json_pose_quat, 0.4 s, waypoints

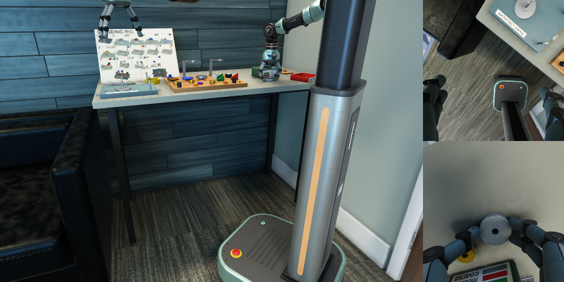R 344 -477 866, 0 0 -100, 75 66 0, 38, tips 0 -27 145, 12 29 146, -12 28 146. L 563 239 1105, 0 0 -100, 0 -100 0, 126, tips 0 75 145, 12 -74 147, -12 -74 147. Base. Camera -300 840 1124, 57 -72 -39, -79 -62 -1
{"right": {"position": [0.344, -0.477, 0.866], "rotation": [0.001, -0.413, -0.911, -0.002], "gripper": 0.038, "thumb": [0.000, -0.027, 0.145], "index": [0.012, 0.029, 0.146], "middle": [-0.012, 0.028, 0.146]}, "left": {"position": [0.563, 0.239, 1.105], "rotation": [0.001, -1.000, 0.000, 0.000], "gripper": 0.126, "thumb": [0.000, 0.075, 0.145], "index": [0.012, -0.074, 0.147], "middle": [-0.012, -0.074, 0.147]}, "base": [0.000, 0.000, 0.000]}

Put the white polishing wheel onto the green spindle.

{"right": {"position": [0.343, -0.478, 0.875], "rotation": [0.002, -0.413, -0.911, 0.000], "gripper": 0.023, "thumb": [0.000, -0.017, 0.143], "index": [0.012, 0.020, 0.145], "middle": [-0.012, 0.021, 0.145]}}
